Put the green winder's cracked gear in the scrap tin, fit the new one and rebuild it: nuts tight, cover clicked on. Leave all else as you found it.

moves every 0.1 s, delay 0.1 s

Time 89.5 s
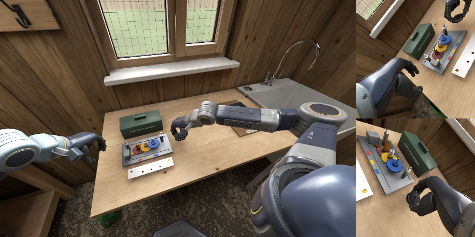C543 R500626347499600500423500564026t515527624i524568625m506567625r490542556l478542551e596563309 L420607311500600500482500402035t515478624i524428625m506428625r490460566l478461559e370569222 E482543

R501516499
R500507499
hold
hold
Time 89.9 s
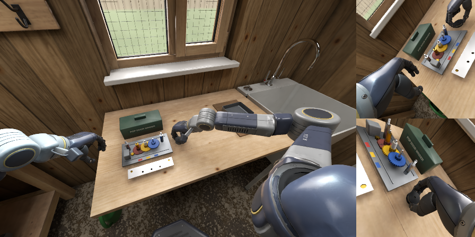C543 R500632347499600500423499564026t515527624i524568626m506568624r490543556l478542551e596567309 L420607311500600500482500402035t515478624i524428625m506428625r490460566l478461559e370569222 E482543

Rt501508499i499495499m500496499
R501501499t500503500i500498500m500499500
Rt500499500i500501500m500501500
R501500499t500498500i500502500m500502500
R501501499t500496500i500503500m500504500
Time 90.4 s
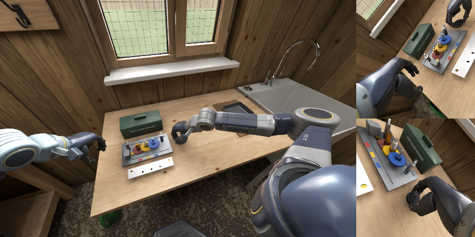C543 R501632347499600500423499564028t515526624i524569626m506568625r490543556l478542551e596567310 L420607311500600500482500402035t515478624i524428625m506428625r490460566l478461559e370569222 E482543

Rt500495500i500504500m500505500
Rt500488500i500512500m500510501r500498503l501498502
R500498499t500486500i499513499r500499503l501497503
R500485499t500487500i499513499r500498506l501498506
